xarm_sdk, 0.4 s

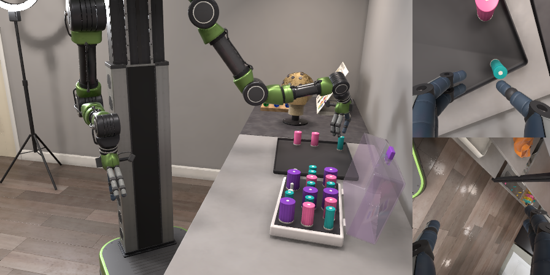R 335 -218 33, 49 0 -87, 87 0 49, 126, tips 0 -75 146, 12 74 147, -12 74 147. L 297 787 101, 0 -1 -100, -30 95 -1, 46, tips 0 32 145, 12 -31 147, -12 -31 147. Base. Camera 1506 -439 636, -85 40 -33, 43 90 0
right.set_servo_cartesian([334.8, -218.3, 32.5, 150.3, -0.2, 89.9])
right.set_gripper_position(850)
right.move_thumb(0.0, -74.9, 145.6)
right.move_index(11.5, 73.7, 146.7)
right.move_middle(-11.5, 73.7, 146.7)
left.set_servo_cartesian([296.8, 787.1, 101.3, -179.6, -0.2, -162.4])
left.set_gripper_position(307)
left.move_thumb(0.0, 31.9, 145.0)
left.move_index(11.5, -30.9, 146.5)
left.move_middle(-11.5, -30.6, 146.6)
base.move(0.0, 0.0, 0.0)

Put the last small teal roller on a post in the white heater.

right.set_servo_cartesian([334.8, -218.4, 32.5, 150.3, -0.2, 89.8])
right.move_index(11.5, 73.6, 146.8)
right.move_middle(-11.5, 73.6, 146.8)
left.set_servo_cartesian([276.2, 819.8, 91.7, -180.2, 0.1, -160.6])
left.set_gripper_position(309)
left.move_thumb(0.0, 31.7, 145.1)
left.move_index(11.5, -30.5, 146.5)
left.move_middle(-11.5, -30.2, 146.6)
base.move(-0.1, 0.0, 0.0)
